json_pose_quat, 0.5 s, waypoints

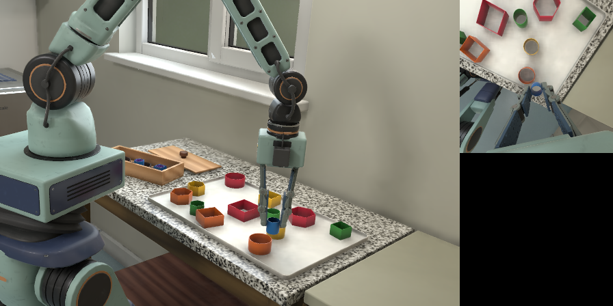R 233 -394 103, 0 1 -100, 40 -92 0, 28. Base. Camera -702 -750 557, 85 43 -31, 47 -88 6
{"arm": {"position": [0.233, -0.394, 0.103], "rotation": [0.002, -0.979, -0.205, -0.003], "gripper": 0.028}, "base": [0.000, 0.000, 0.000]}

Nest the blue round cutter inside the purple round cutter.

{"arm": {"position": [0.308, -0.214, 0.107], "rotation": [0.004, -0.965, -0.264, -0.001], "gripper": 0.022}}
